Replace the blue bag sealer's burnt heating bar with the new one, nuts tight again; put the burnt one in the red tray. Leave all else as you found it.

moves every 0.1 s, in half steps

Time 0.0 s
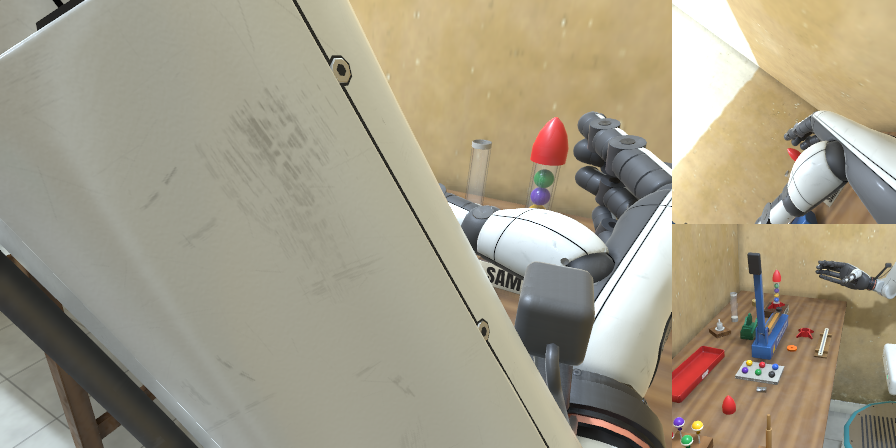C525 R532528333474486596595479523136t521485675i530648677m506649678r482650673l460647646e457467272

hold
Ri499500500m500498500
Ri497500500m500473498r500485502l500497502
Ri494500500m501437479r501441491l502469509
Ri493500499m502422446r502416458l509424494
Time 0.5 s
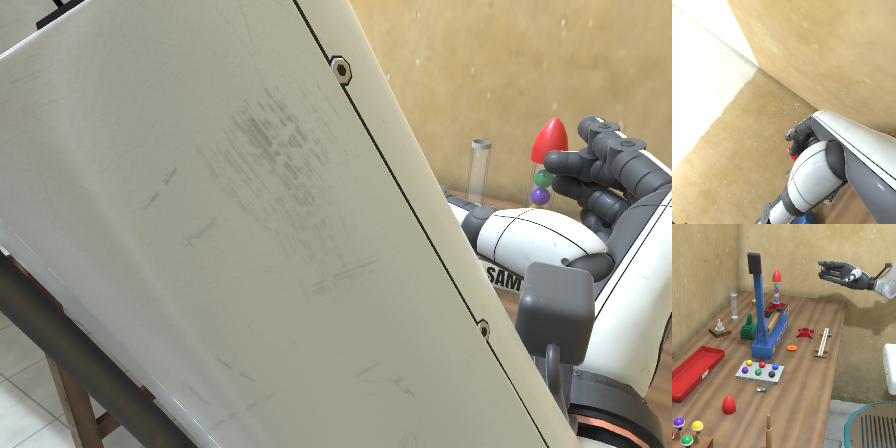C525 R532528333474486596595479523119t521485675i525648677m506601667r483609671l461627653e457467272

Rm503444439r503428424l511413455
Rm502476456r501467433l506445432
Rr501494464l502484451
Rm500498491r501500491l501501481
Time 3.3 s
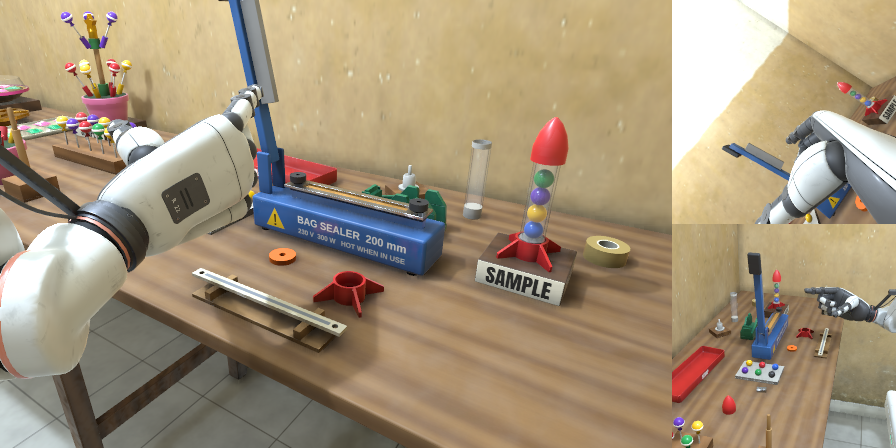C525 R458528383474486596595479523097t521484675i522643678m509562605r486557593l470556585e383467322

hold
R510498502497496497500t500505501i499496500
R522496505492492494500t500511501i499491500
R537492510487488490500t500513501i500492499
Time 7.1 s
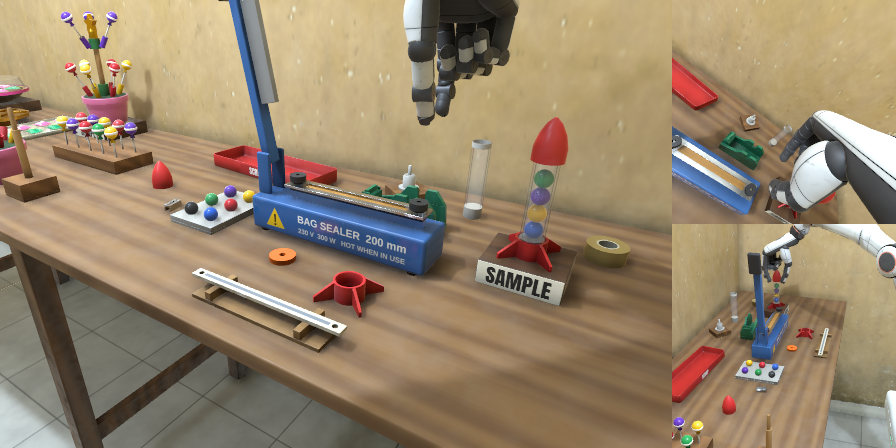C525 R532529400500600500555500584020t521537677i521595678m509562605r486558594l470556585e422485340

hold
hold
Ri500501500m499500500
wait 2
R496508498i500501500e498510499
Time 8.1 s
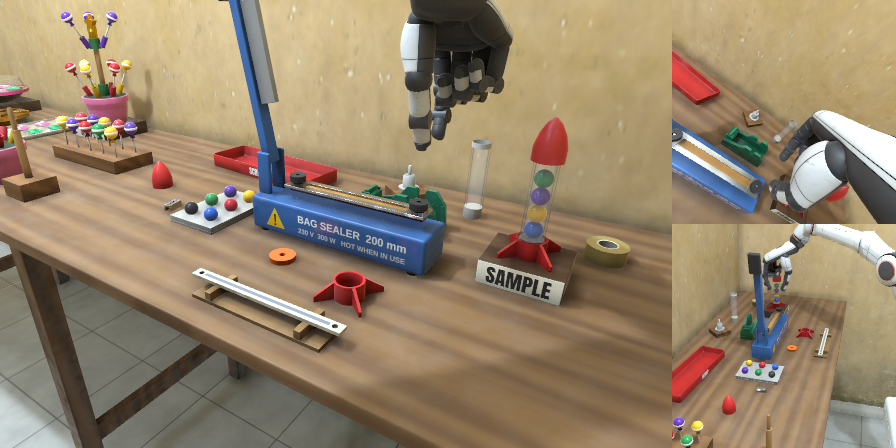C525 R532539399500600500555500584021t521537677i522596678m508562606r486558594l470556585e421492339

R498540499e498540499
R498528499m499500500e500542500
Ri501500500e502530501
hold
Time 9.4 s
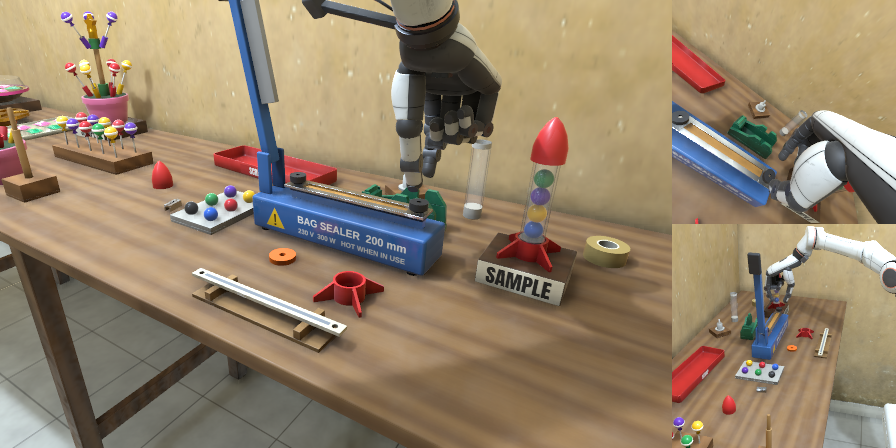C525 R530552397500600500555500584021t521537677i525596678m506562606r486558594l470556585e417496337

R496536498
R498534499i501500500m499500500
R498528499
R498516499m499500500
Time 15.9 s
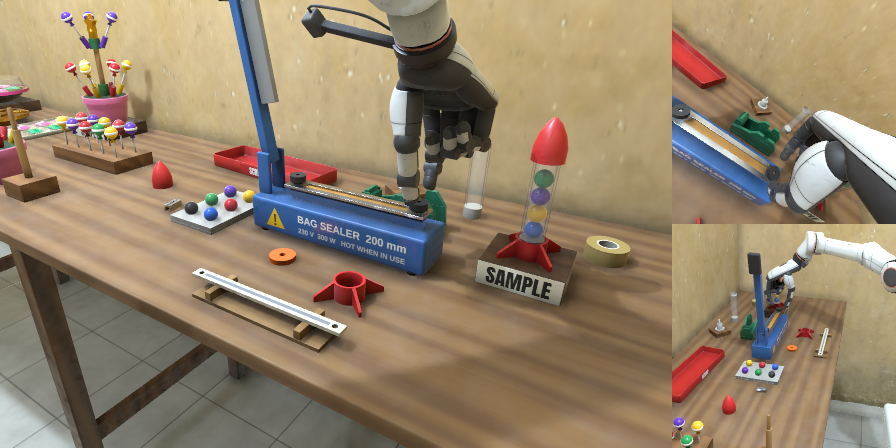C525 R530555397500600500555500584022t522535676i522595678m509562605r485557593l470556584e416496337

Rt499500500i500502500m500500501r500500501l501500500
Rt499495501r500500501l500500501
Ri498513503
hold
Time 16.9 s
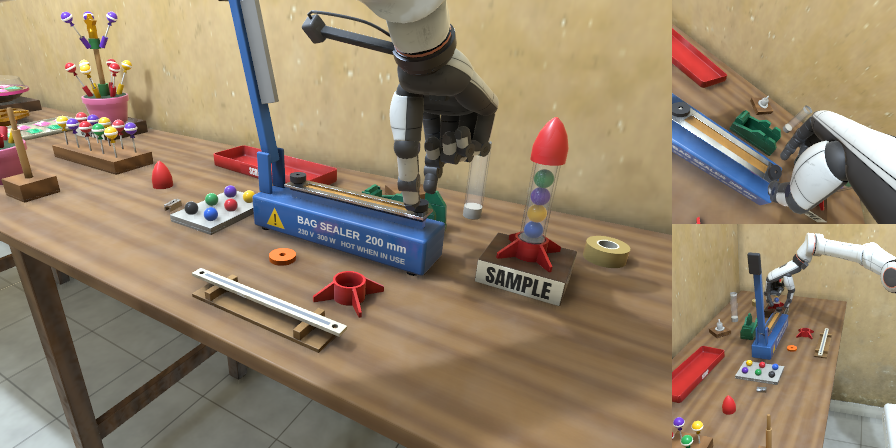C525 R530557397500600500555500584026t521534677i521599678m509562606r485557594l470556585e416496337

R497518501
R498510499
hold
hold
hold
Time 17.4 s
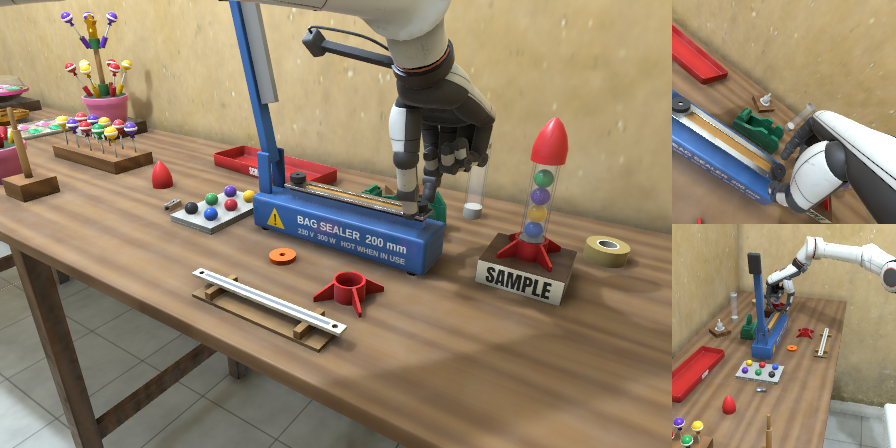C525 R530560397500600500555500584026t521534677i521599678m509562606r485557594l470556585e416496337

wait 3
Rt501505500i500494500
hold
Rt500505500i500493500r501500500
Rt500504500i500493500
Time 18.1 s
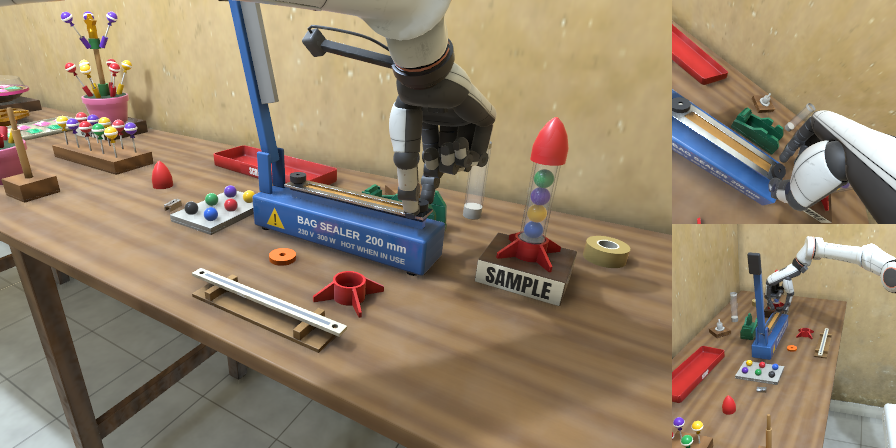C525 R530560397500600500555500584017t521539677i521593678m509562606r486557594l470556585e416496337

Rt500504500i501494500
Rt500504500i501493500
Rt500499500i501493500
Rt500499500i500494500
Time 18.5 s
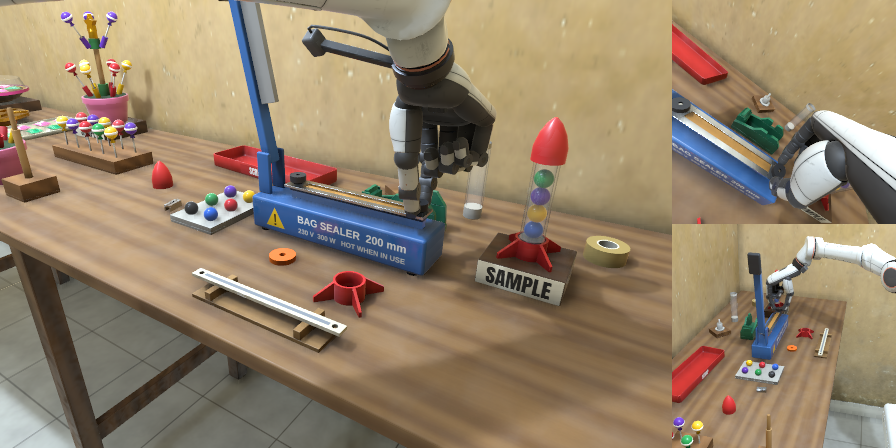C525 R530560397500600500555500584012t521540677i522586679m509562606r486557594l470556585e416496337

Rt500504499i500495498m499500499r500500499
Rt500511497i501490496m500500496r500500496l500500497
Rt501516496i502486494m500499495l501500496
Rt501516496i502485495m500500495r500500496l501501496
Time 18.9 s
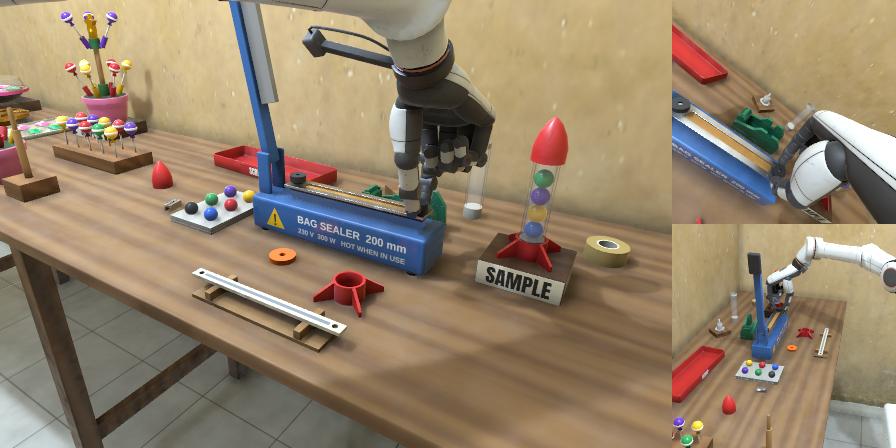C525 R530560397500600500555500584010t521542676i522585678m509562602r486557590l470556581e416496337

Rm500500495r500500496l501501496
Rm500500496r500500496
Rm500500496r500501496l500501497
Rm500500496r500501496l500501497
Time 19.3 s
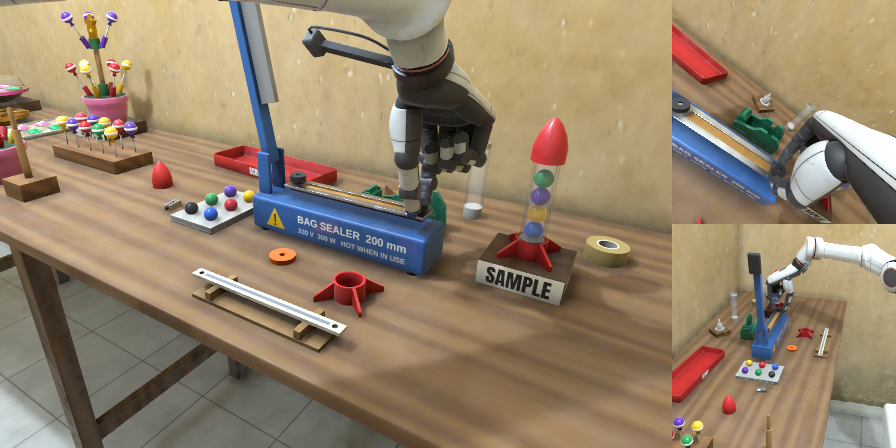C525 R530560397500600500555500584010t521542676i522585678m509562597r486557586l470557577e416496337

hold
Rm500500496r499501496l500501497
Rm500500496l500501497
hold
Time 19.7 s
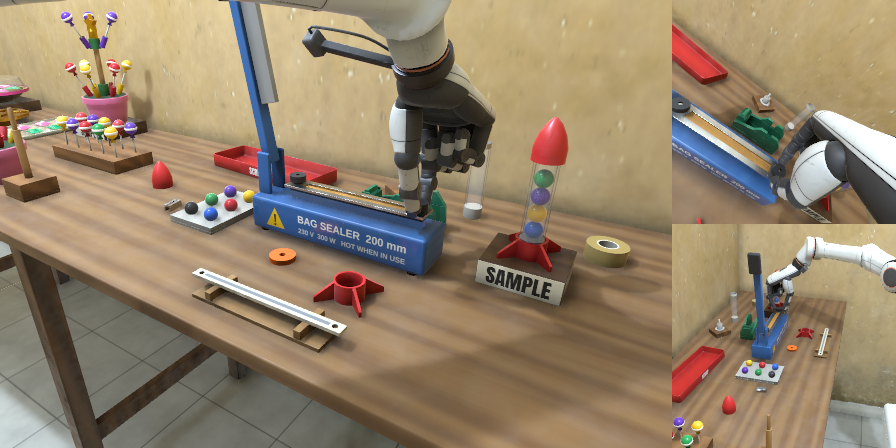C525 R530560397500600500555500584010t521542676i522585678m509563592r486558581l469559574e416496337

Rm500501496r500502498l500501498
hold
hold
Rt502515496r499502499
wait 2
Rt501508498i502492498m500500502r500499502l500500501
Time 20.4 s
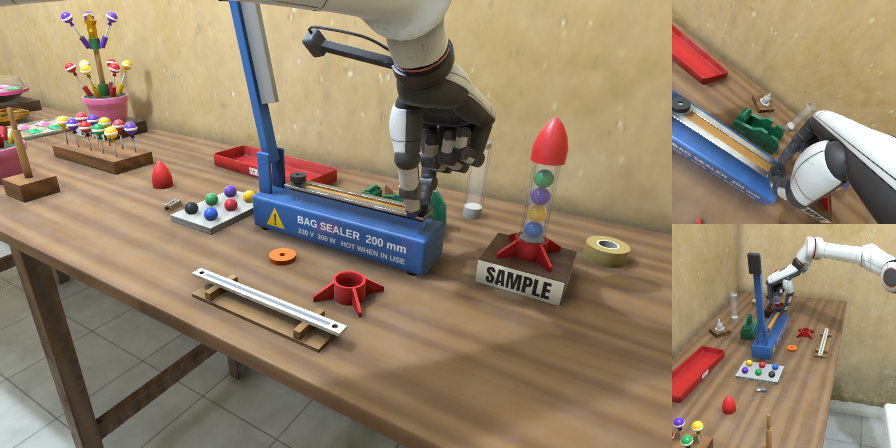C525 R530560397500600500555500584011t521542676i522585678m509564589r485561580l469559572e416496337

Rt500496500i500504500m500500503r501498503l500499502
Rt500495500i500505500m500499504r501498504l501499503
Rm500499504r500499503l501499503
Rm500500503r500500503
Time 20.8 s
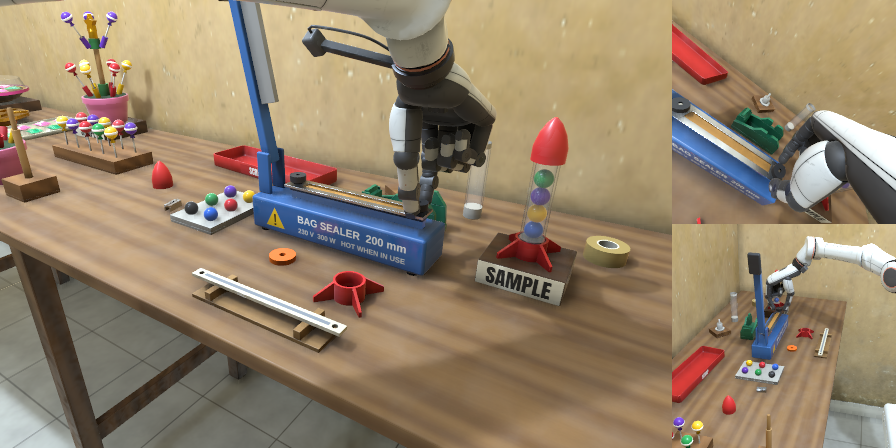C525 R530560397500600500555500584017t521538676i522590678m510563594r486559584l469558576e416496337

Rm500500503l501500502
Rt500501500i500498500r500500502
Rt501507499i501492499m500500502l500500502
Rt501515498i502485497r500499502
Rt501519496i502481495m500500502
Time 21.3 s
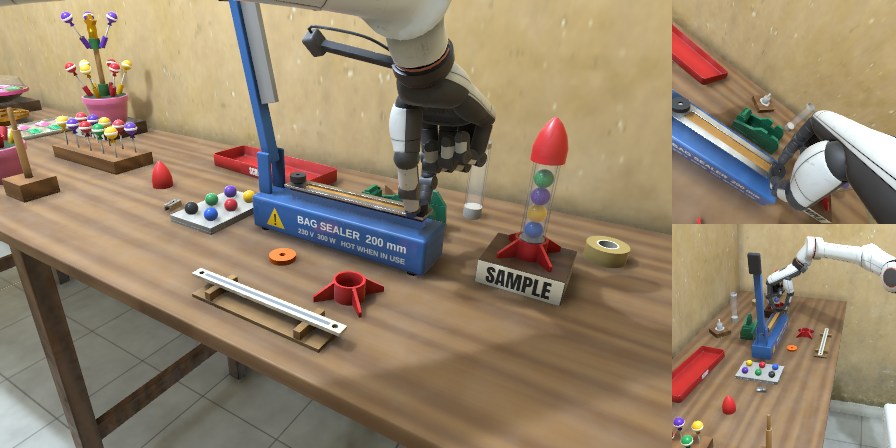C525 R530560397500600500555500584011t522542676i523586678m510563596r486559586l469558578e416496337

Rt497517496i502482495
Rt497517496i503482495r500500501l501500501
Rt497518495i505482494
Rt497519496i506482494
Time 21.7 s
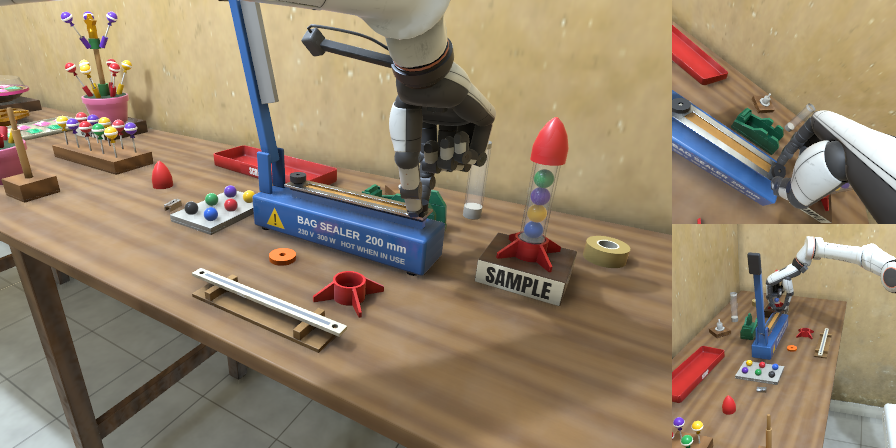C525 R529560397500600500555500584010t518543676i525584678m510563598r486558588l469558579e416496337

Rt497520496i505481494
Rt498521496i504481494
Rt501521496i502481494
Rt502521497i500481494m500500501
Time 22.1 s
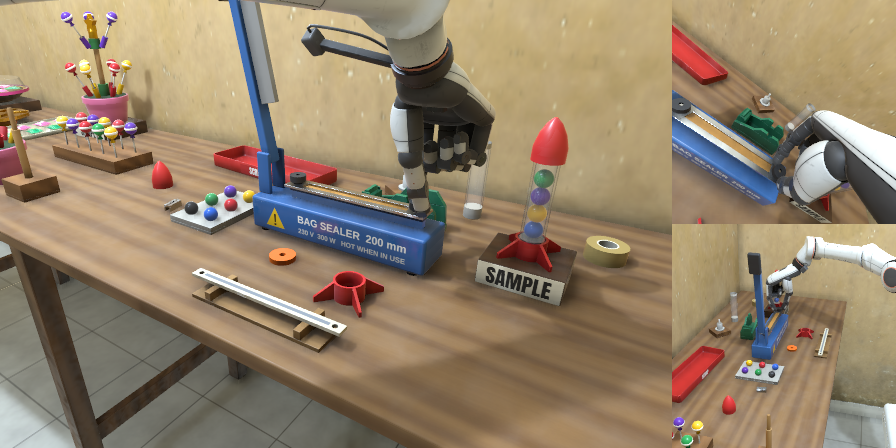C525 R529560397500600500555500584002t508548676i535580678m510563598r486558588l470558579e416496337

Ri498482494
Rt497502500i503499500
Rt496499500i505502500r500500501
Rt496497500i504503500
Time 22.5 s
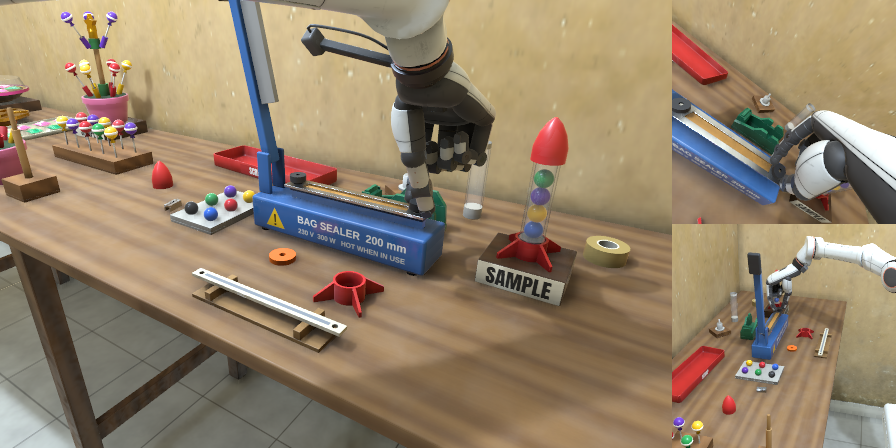C525 R529560397500600500555500584000t503549676i540579678m510563599r486558588l470558579e416496337

Rt501494500i500505500
Rt509491500i492509500
Rt515491500i485509500
Rt516493500i485507500
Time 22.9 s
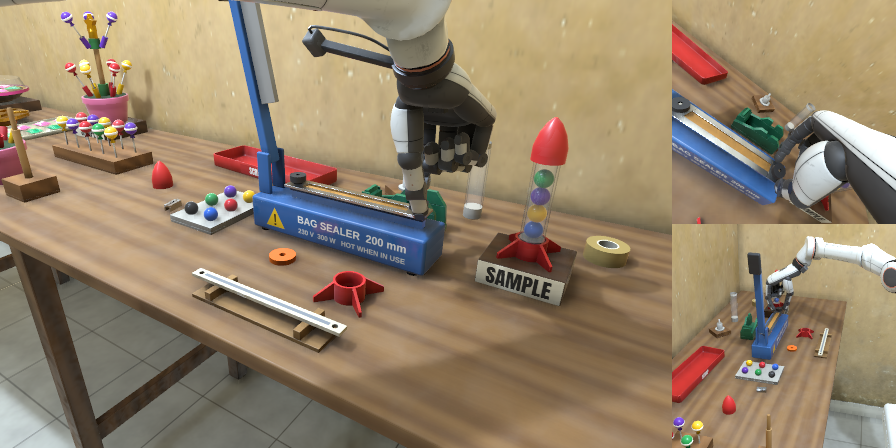C525 R530560397500600500555500584014t513540677i529588678m510563599r486558589l470558579e416496337

Rt511501499i491499499
Rt506510498i497489498
Rt503518496i501482496
Rt498518496i502481495
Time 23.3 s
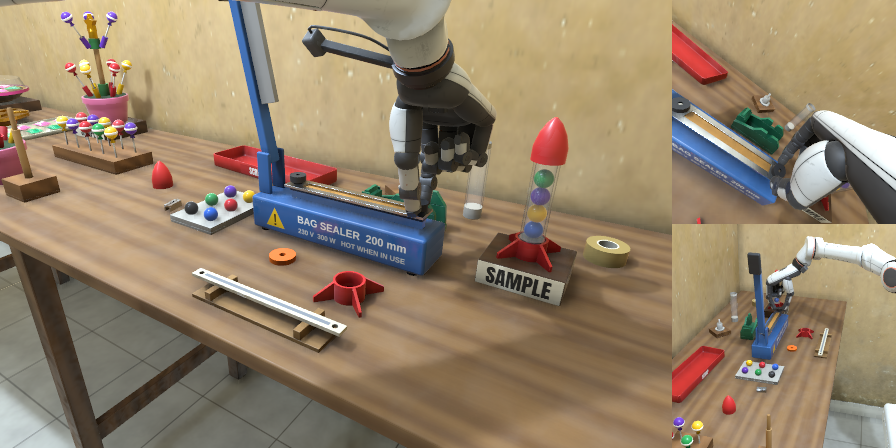C525 R530560397500600500555500584010t521542676i523585678m510563599r486558589l470558579e416496337

hold
Rt497517496i504482494
Rt498518496i505482494
Rt498520496i505482494
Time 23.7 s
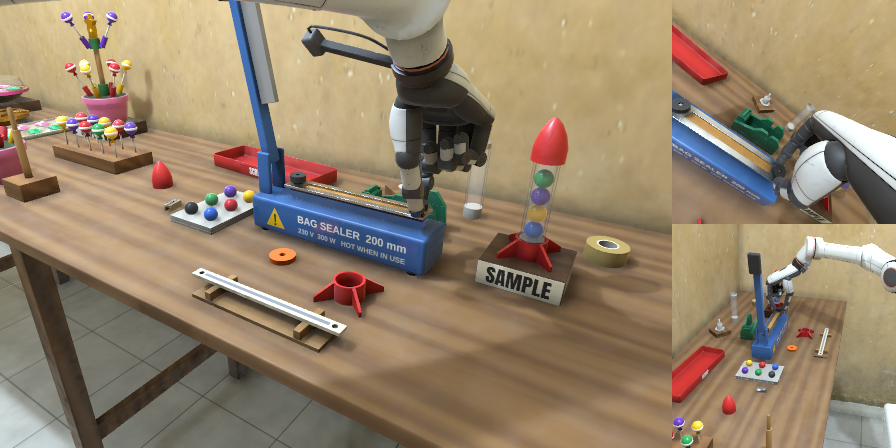C525 R529560397500600500555500584008t515543676i527583678m510563599r486558589l470558579e416496337

Rt499520496i504482494
Rt500521496i503481494
Rt502521496i502481494
Rt504520497i500481495
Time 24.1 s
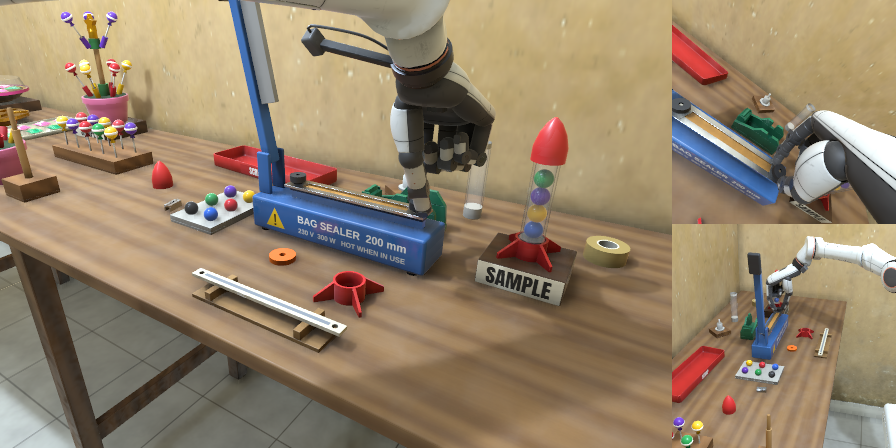C525 R529560397500600500555500584001t507548676i535579678m510563599r486558589l470558579e416496337

Rt497503500i504497500
Rt496500500i504500500
Rt495498500i504503500
Rt498496500i501504500
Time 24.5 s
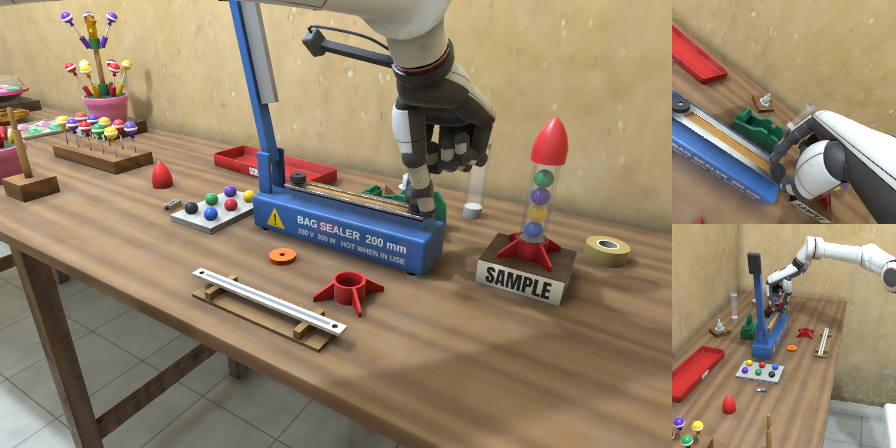C525 R530560397500600500555500584001t502548676i540579678m510563599r486558589l470558579e416496337

Rt506492500i495508500
Rt513491500i487510500
Rt517492500i484508500
Rt513497500i488502500
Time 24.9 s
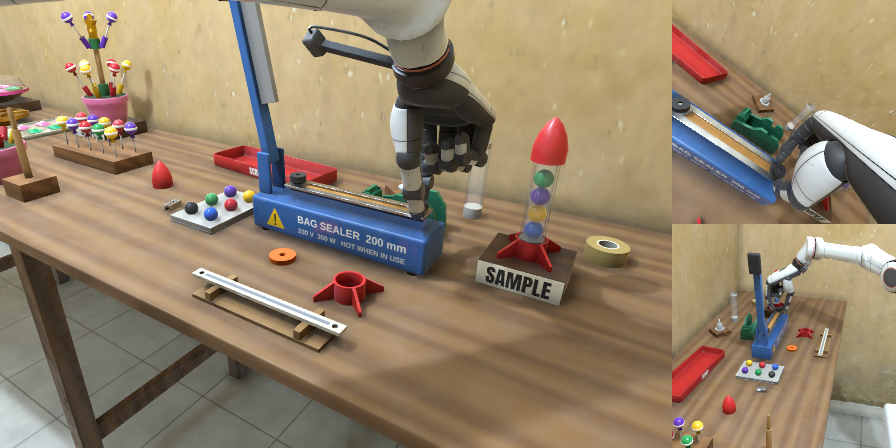C525 R530560397500600500555500584016t517539676i526589678m510563599r486558589l470558579e416496337

Rt508507498i495493498
Rt504516497i500484496
Rt502519496i502481495
Rt498517496
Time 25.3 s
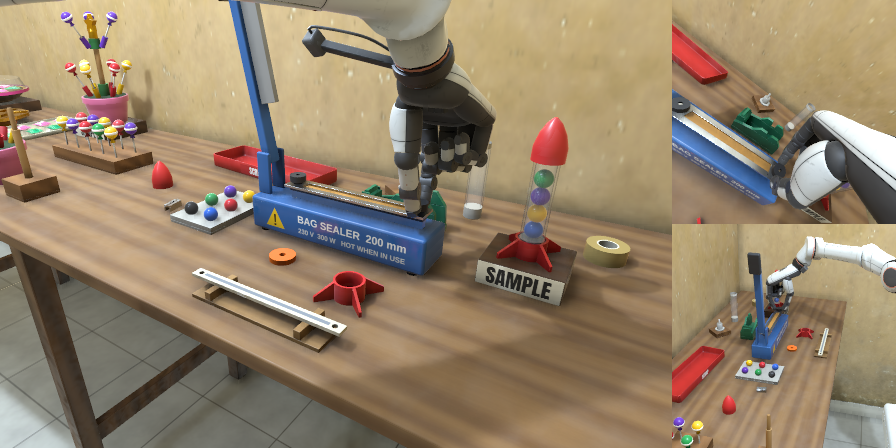C525 R530560397500600500555500584010t521543676i523585678m510563599r486558589l470558579e416496337

Rt497517496i504482495
Rt497518495
Rt497519496i505482494
Rt498520496i504482494
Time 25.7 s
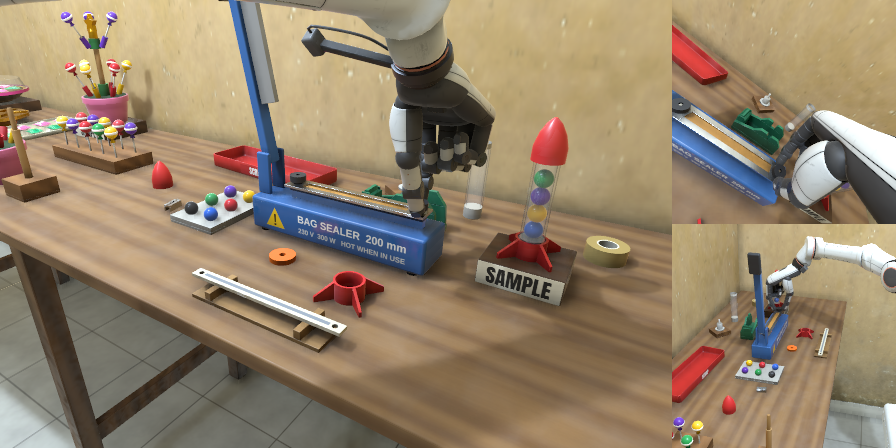C525 R529560397500600500555500584008t514544676i527583678m510563599r486558589l470558579e416496337

Rt499521496i504481494
Rt501521496i503481494
Rt503521496i501481494
Ri498482494
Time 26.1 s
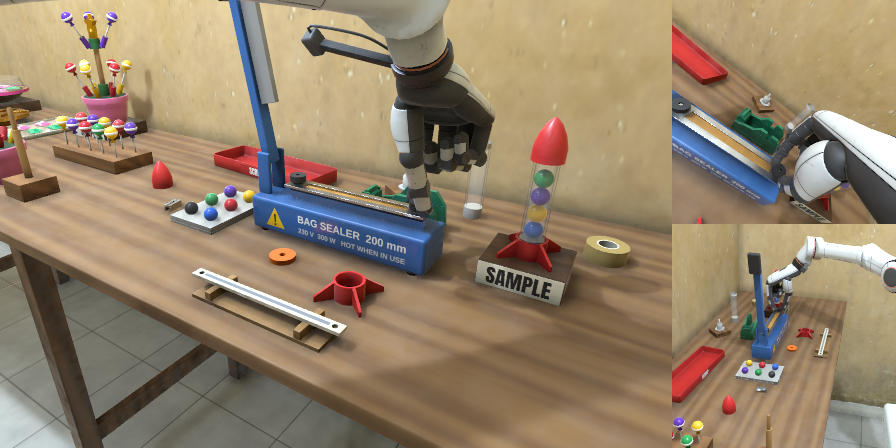C525 R529560397500600500555500584000t506549676i536578678m510563599r486558589l470558579e416496337

Rt496501500i503499500
Rt495498500i505502500
Rt496497500i504503500
Rt502494500i498506500
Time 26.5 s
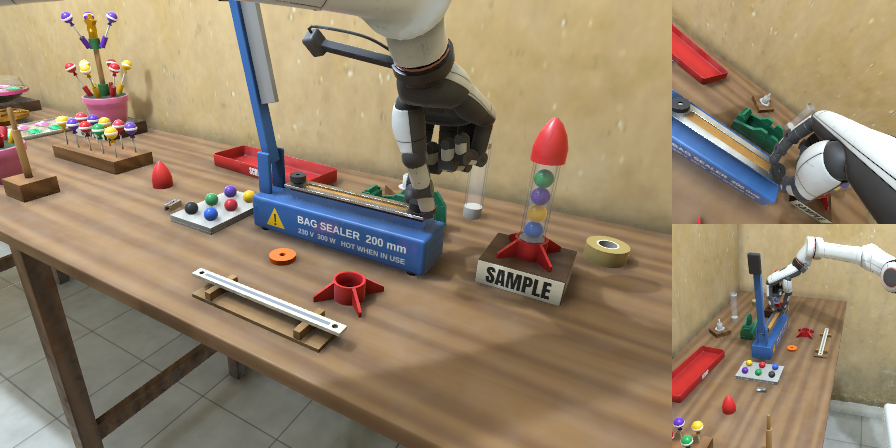C525 R530560397500600500555500584002t502547676i541580678m510563599r486558589l470558579e416496337

Rt510491500i490509500
Rt516491500i484509500
Rt516495500i486505500
Rt510503499i492497499
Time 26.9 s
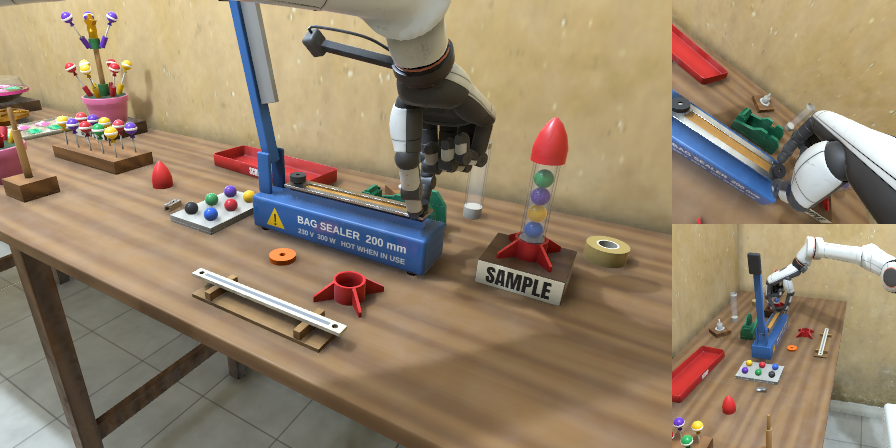C525 R530560397500600500555500584016t519539676i524589678m510563599r486558589l470558579e416496337

Rt505512498i498487497
Rt502518496i501482495
Rt498517496i503482495
Rt497517496
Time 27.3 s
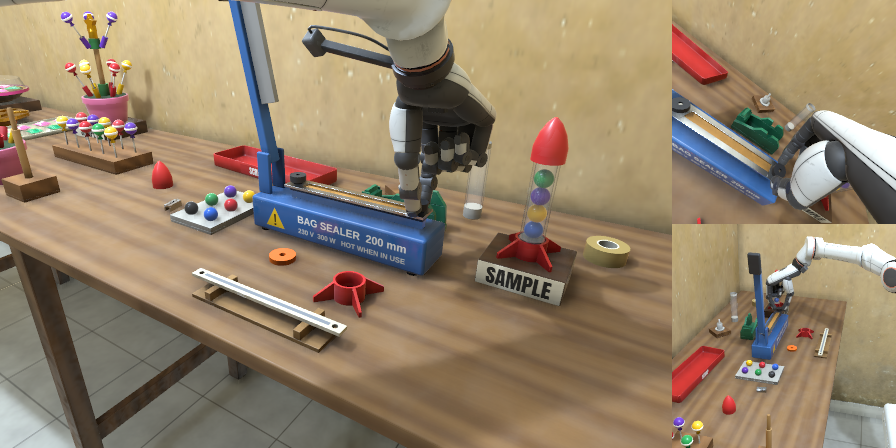C525 R530560397500600500555500584010t520543676i523585678m510563599r486558589l470558579e416496337

Rt497517496i504482495
Rt498518496i504482494
Rt499520496i505482494
Rt499521496i505482494
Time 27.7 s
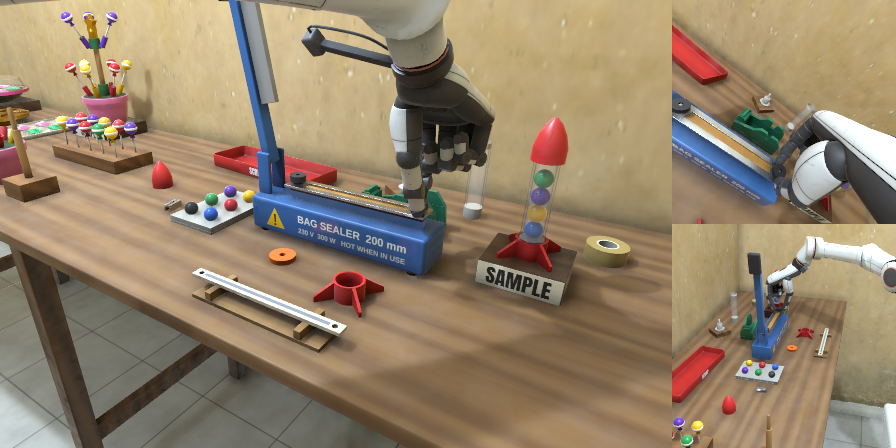C525 R529560397500600500555500584007t513545676i529583678m510563599r486558589l470558579e416496337

Rt500521496i503481494
Rt502521496i501481494
Rt504520497i499481494
Rt496503500i503497500
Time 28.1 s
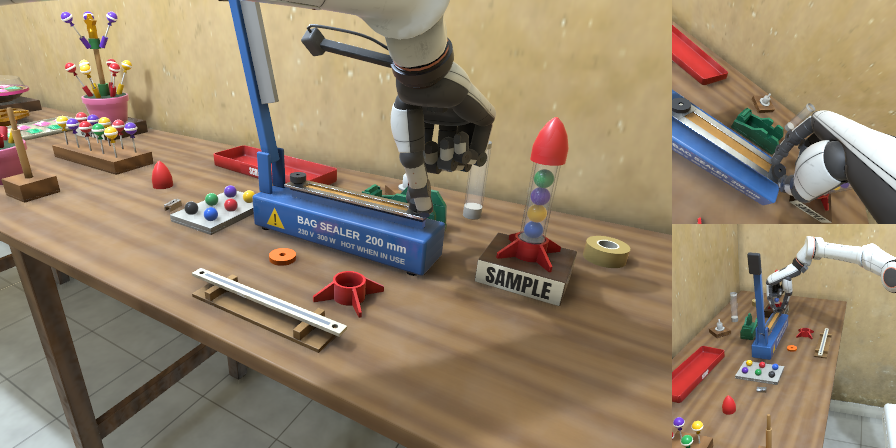C525 R529560397500600500555500584000t506550676i537578678m510563599r486558589l470558579e416496337

Rt495499500i504501500
Ri504503500
Rt500495500i501505500
Rt507492500i493508500
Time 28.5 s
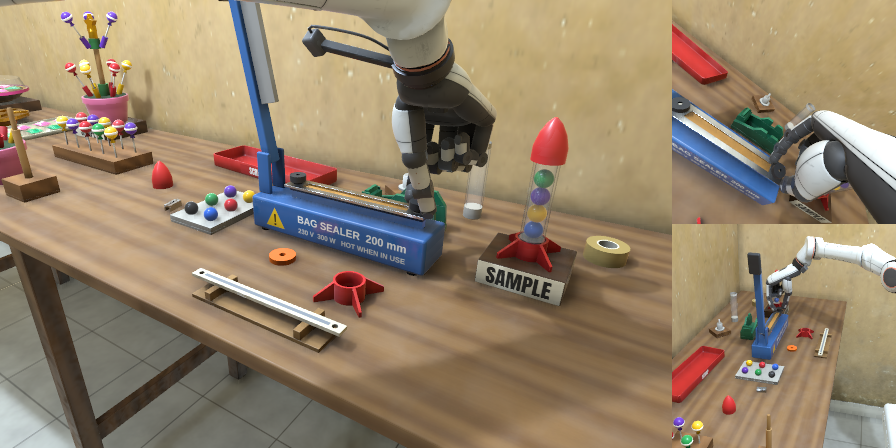C525 R530560397500600500555500584004t503547676i540582678m510563599r486558589l470558579e416496337

Rt514490500i486509500
Rt517492500i484507500
Rt512499500i489500500
Rt507509498i496491498
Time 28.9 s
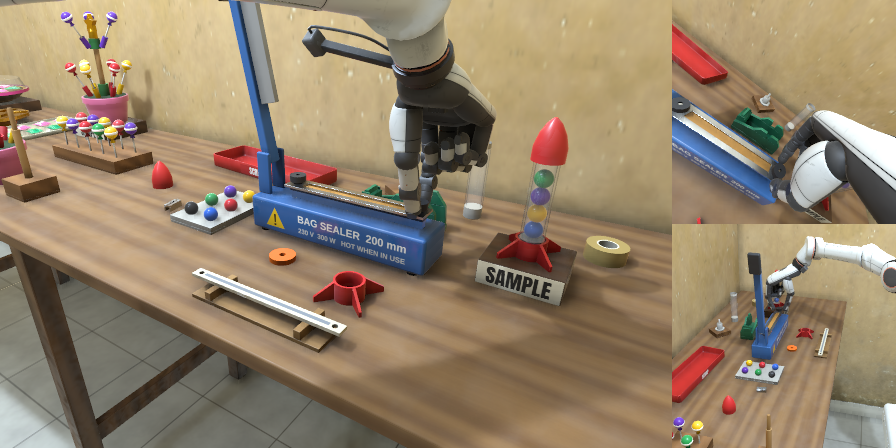C525 R530560397500600500555500584015t520539676i523588678m510563599r486558589l470558579e416496337

Rt503517497i501483496
Rt502518496i502482495
Rt498517496i503482495
Rt497517496
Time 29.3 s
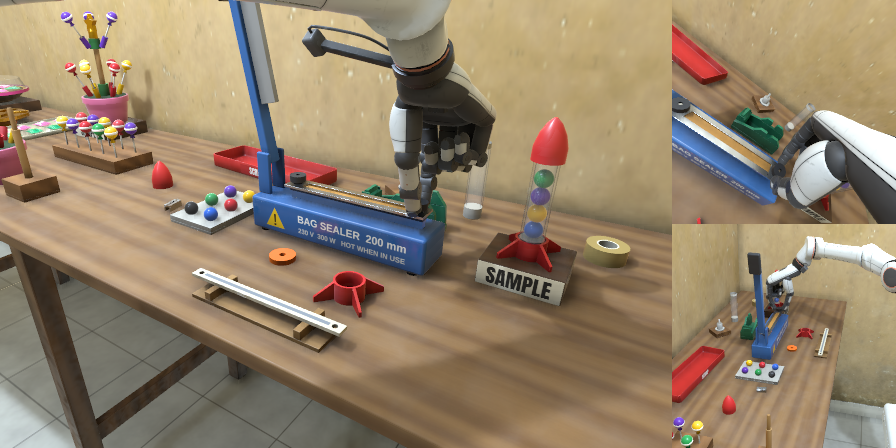C525 R530560397500600500555500584009t520543676i523584678m510563599r486558589l470558579e416496337

Rt496518496i505482494
Rt497519496i505482494
Rt498520496i505482494
Rt500521496i504481494
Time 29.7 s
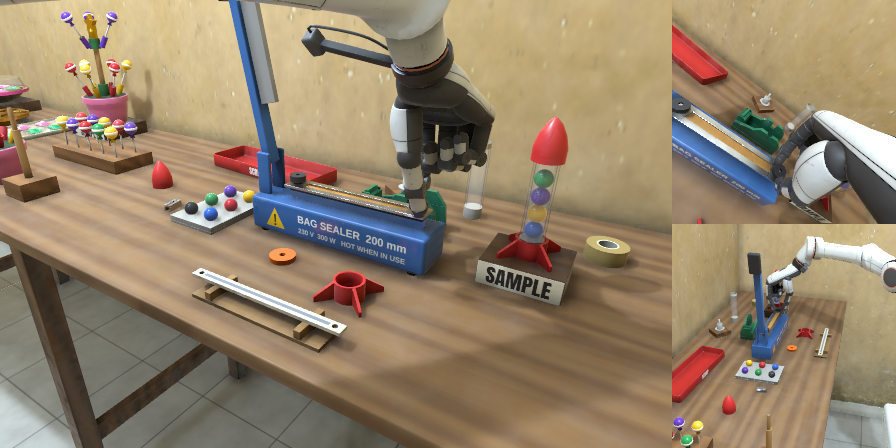C525 R529560397500600500555500584006t511545676i531582678m510563599r486558589l470558579e416496337

Rt501521496i502481494
Rt503521496i500481494
Rt505519497i497482494
Rt496500500i503500500
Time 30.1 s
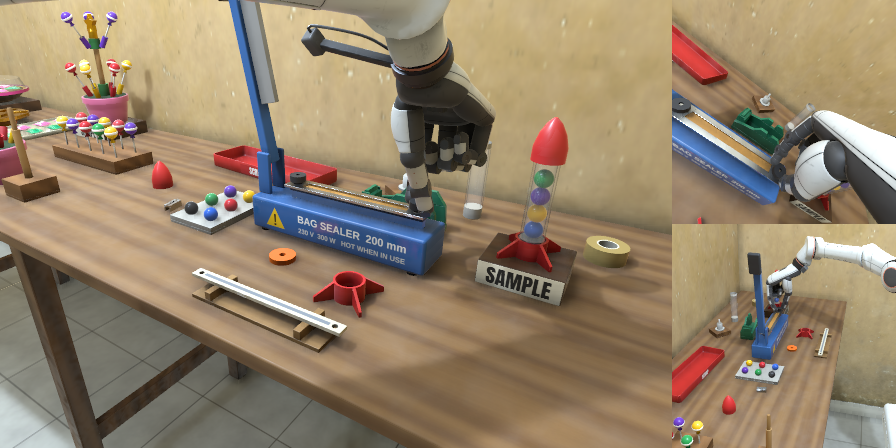C525 R529560397500600500555500584000t505550676i538577678m510563599r486558589l470558579e416496337

Rt495498500i504503500
Rt497496500i502505500
Rt504493500i497507500
Rt512490500i489509500
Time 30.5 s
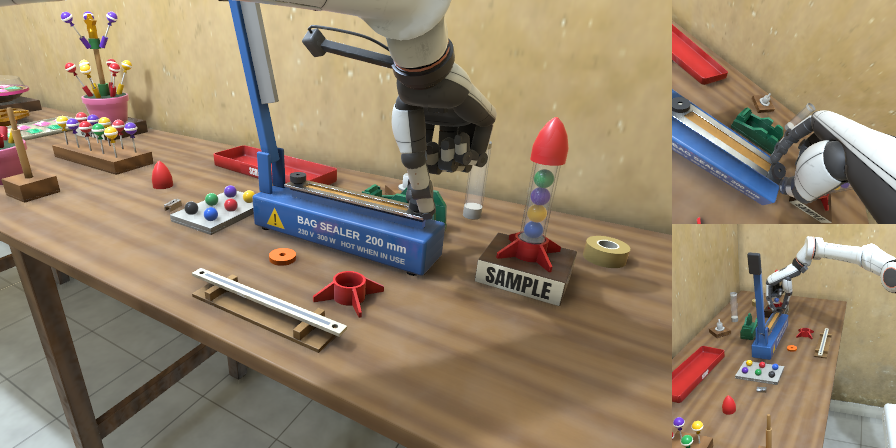C525 R530560397500600500555500584007t505545676i538583678m510563599r486558589l470558579e416496337

Rt517491500i484508500
Rt514496500i487504500
Rt508505499i493495499
Rt504514497i499486497
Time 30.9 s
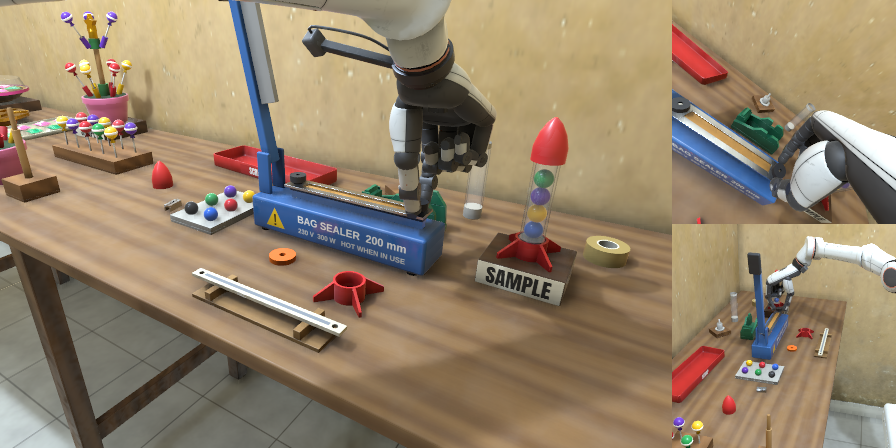C525 R530560397500600500555500584012t521541676i523586678m510563599r486558589l470558579e416496337

Rt502519496i501481495
Rt498517496i502482495
Ri504483495
Rt497517496
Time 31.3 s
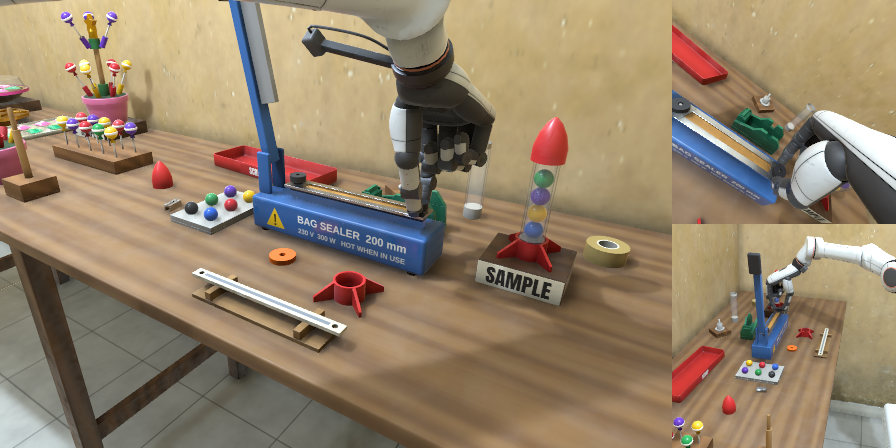C525 R529560397500600500555500584009t518543676i524584678m510563599r486558589l470558579e416496337

Rt497519496i505482494
Rt498520496i505482494
Rt499521496i505481494
Rt500521496i503481494
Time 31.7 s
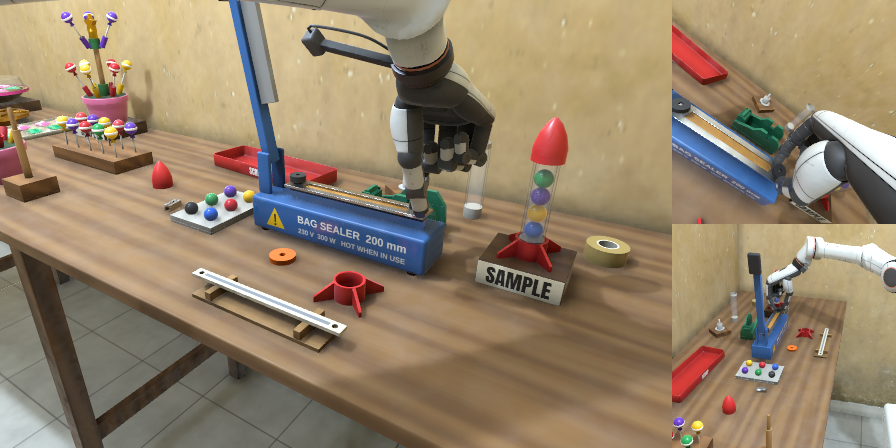C525 R529560397500600500555500584004t510546676i533581678m510563599r486558589l470558579e416496337

Rt502521496i500481494
Rt504520497i498481494
Rt496502500i503498500
Rt495499500i504501500
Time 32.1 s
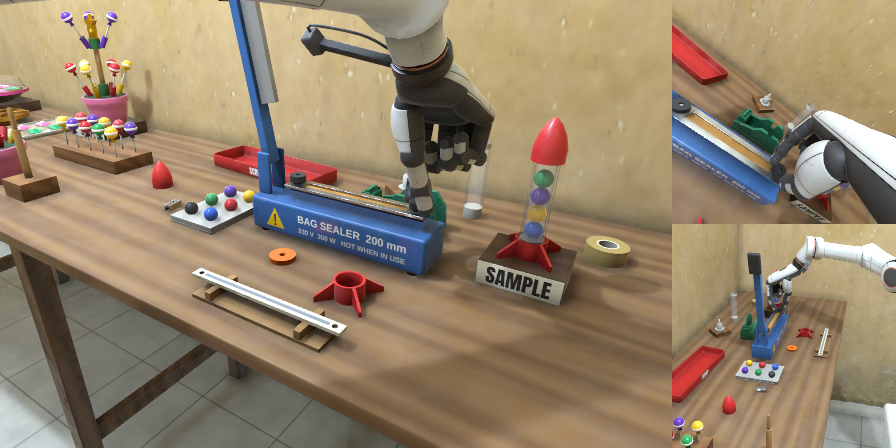C525 R529560397500600500555500584000t504549676i538578678m510563599r486558589l470558579e416496337

Rt496497500i503503500
Rt501495500i499506500
Rt509491500i492509500
Rt516491500i486509500
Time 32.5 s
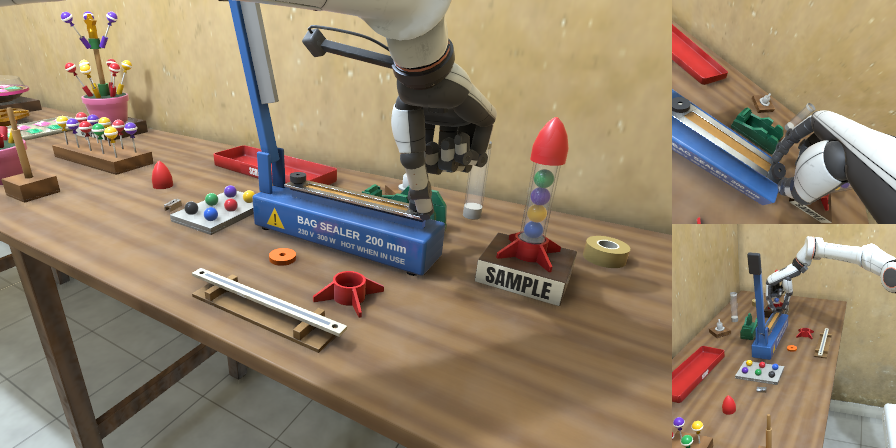C525 R530560397500600500555500584010t507543676i535585678m510563599r486558589l470558579e416496337

Rt516493500i485506500
Rt511501499i491499499
Rt506511498i497489498
Rt503518496i501482496
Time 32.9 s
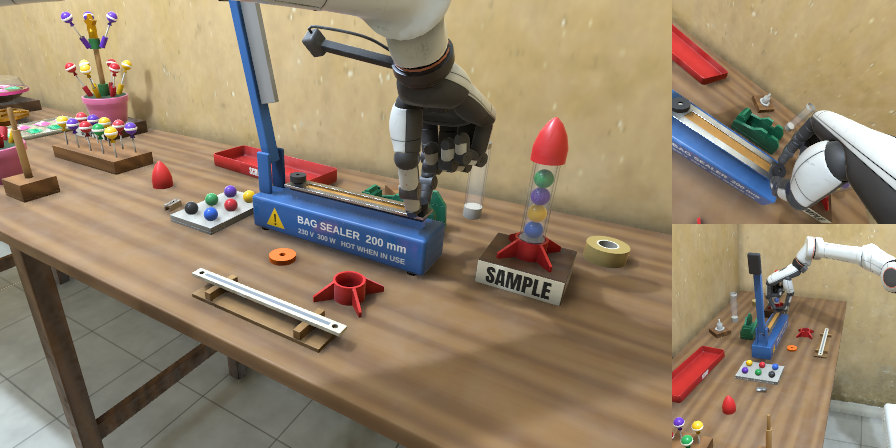C525 R530560397500600500555500584010t521542676i523585678m510563599r486558589l470558579e416496337

Rt498517496i502482495
Rt498517496
Rt497517496i504483494
Rt497518496i505482494
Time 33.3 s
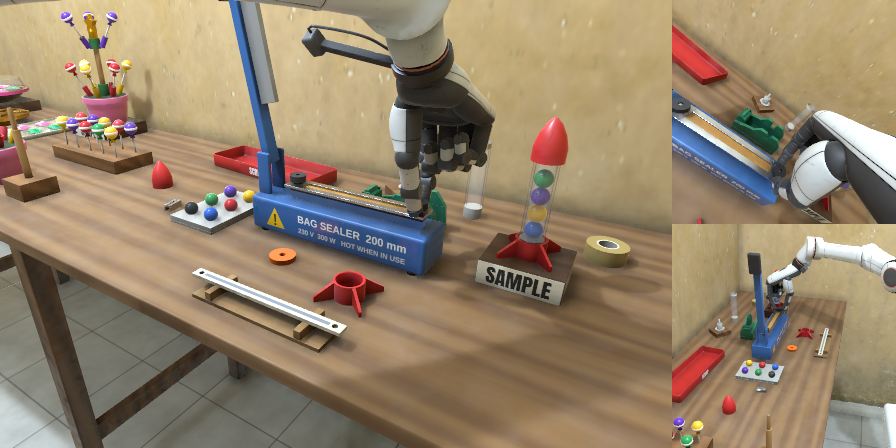C525 R529560397500600500555500584009t518543676i524584678m510563599r486558589l470558579e416496337

Rt497519495i505482494
Rt498520496i504481494
Rt499521496i503481494
Rt501521497i502481495
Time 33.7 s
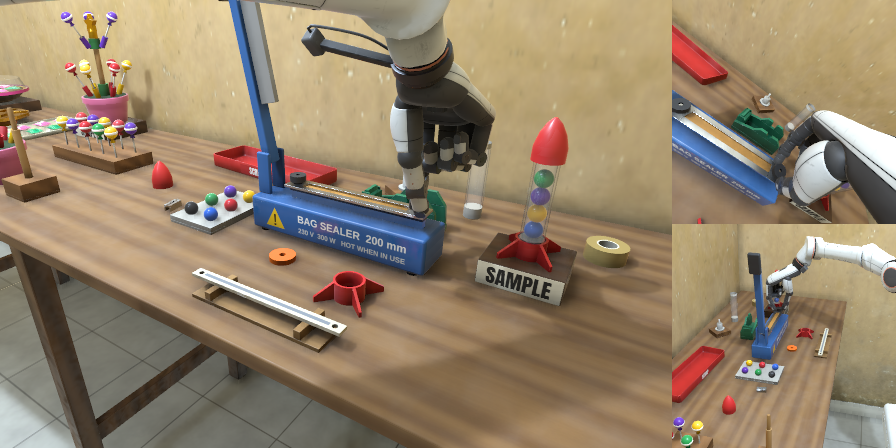C525 R529560397500600500555500584005t509546676i533581678m510563599r486558589l470558579e416496337

Rt503521496i500481494
Rt496504500i504497500
Rt496501500i505500500
Rt496498500i505502500
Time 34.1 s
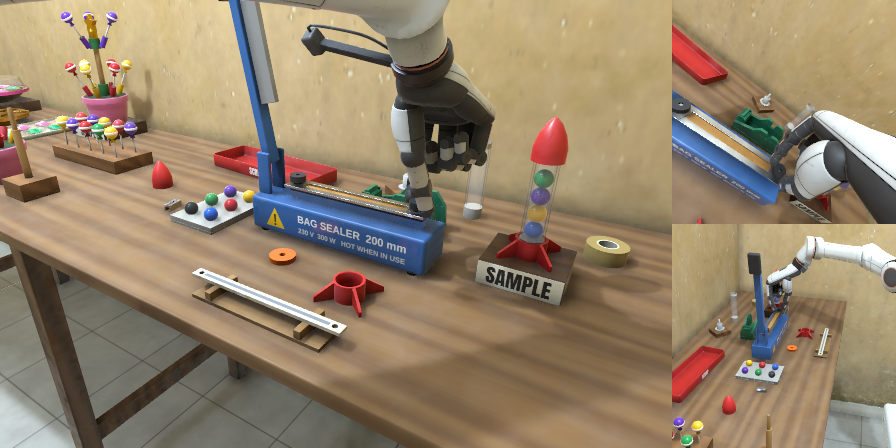C525 R529560397500600500555500584001t503549676i539579678m510563599r486558589l470558579e416496337

Rt498497500i501504500
Rt505492500i494507500
Rt513490500i487509500
Rt517492500i484508500
